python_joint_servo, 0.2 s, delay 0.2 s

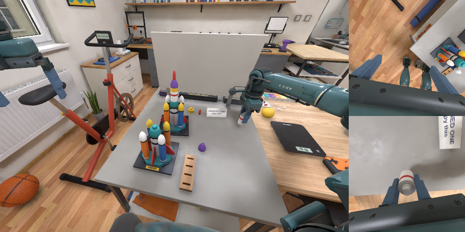R joints 87 67 -91 72 -90 86 -63, 489 -498 80, 0 0 -100, 93 -37 0, 33. L joints 120 39 -97 82 -68 105 -135, 486 218 324, 0 0 -100, 0 -100 0, 110. Torso joints 325. Base. Camera 111 -26 486, 75 -24 -62, -30 -95 0
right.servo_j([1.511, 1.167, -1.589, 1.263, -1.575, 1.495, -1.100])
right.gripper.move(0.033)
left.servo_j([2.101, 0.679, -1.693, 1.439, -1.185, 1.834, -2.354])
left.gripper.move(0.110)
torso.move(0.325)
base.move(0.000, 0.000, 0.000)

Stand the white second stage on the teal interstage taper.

right.servo_j([1.622, 1.127, -1.542, 1.520, -1.554, 1.653, -0.830])
right.gripper.move(0.000)
left.servo_j([2.100, 0.680, -1.693, 1.441, -1.186, 1.832, -2.354])
